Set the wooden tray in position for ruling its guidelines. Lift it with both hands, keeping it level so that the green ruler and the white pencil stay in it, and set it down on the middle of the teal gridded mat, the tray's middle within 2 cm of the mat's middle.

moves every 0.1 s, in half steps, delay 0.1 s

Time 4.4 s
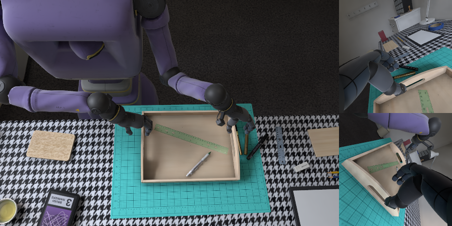C567 R483722322511593465599490506045t517510606i526570607m507570607e381680343 L575722324509594467400508494045t517490606i526430607m507430607e512728387

R504550483500502500500t500504500i500495500m500495500 L502548482498502499500t500496500i500505500m500505500
R503550485t500504500i500495500m500495500 L501548484t500496500i500505500m500505500
R502544487t500504500i500494500m500494500 L500544486t500496500i500506500m500506500
R502536489t500504500i500494500m500494500 L501534488t500496500i500506500m500506500
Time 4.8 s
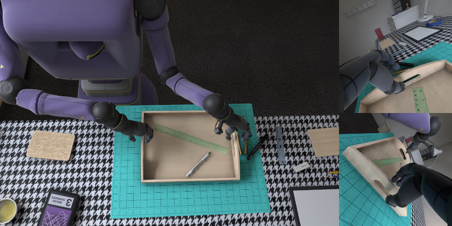C567 R484732319511593465599491506036t517513606i526565607m507565607e384686345 L575732320509594467400508495036t517487606i526435607m507435607e510730389

R501526491t500504500i500494500m500494500 L501524491t500496500i500506500m500506500
R501514496t500504500i500494500m500494500 L501514496t500496500i500506500m500506500
R498506499t500504500i500494500m500494500 L498508499t500496500i500506500m500506500
Rt500505500i500494500m500494500 Lt500495500i500506500m500506500
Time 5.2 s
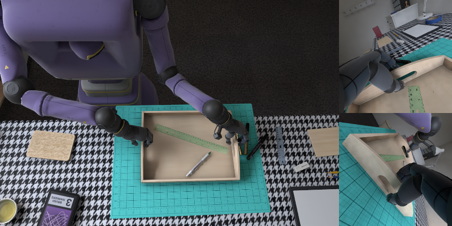C567 R485739316511593465599490506023t517518606i526557607m507557607e386689347 L576739318509594467400508495023t517482606i526443607m507443607e509730390

Rt500505500i500494500m500494500 L499498502t500495500i500506500m500506500
Rt500505500i500494500m500494500 Lt500495500i500506500m500506500
Rt500505500i500494500m500500499 Lt500495500i500506500m500506500
Rt500505499i500493499m500501499 Lt500495500i500506500m500506500
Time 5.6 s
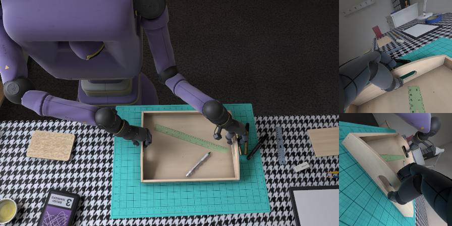C567 R485739316511593465599490506012t517523606i526551607m507551607e386689347 L576739317509594467400508495010t517477606i526450607m507450607e509730390

Rt500506499 Lt500494500i500505500m500505500
Rt500505500 Lt500498499i500501499m500502499
Lt501487496i500508496m500504498
Rt500503501 Lt502475489i500516490m500509495
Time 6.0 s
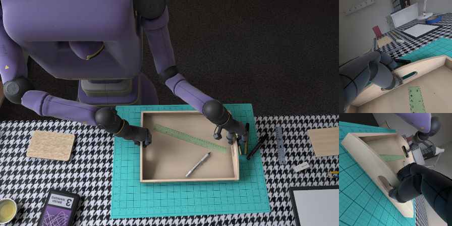C567 R485739316511593465599490506005t517529605i526550607m507550607e386689347 L576739317509594467400508495005t517474606i526453607m507453607e509730390

Rt500504500 Lt504466483i500522485m500513493
Rt500505500
Rt500506498i500496498m500497499 Li500522485m500513493
Rt501518493i500487494m500492497
Rt503529484i500480488m500488494
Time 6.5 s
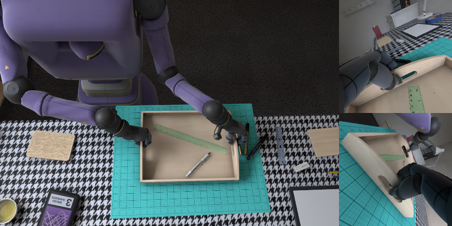C567 R485739316511593465599490506003t517532606i526550607m507550607e386689347 L576739317509594467400508495001t517471605i526454606m507454606e509730390

Rt504532481i500477486m500486493
Rt504526484i500481488m500490495
R501494503
R501492503
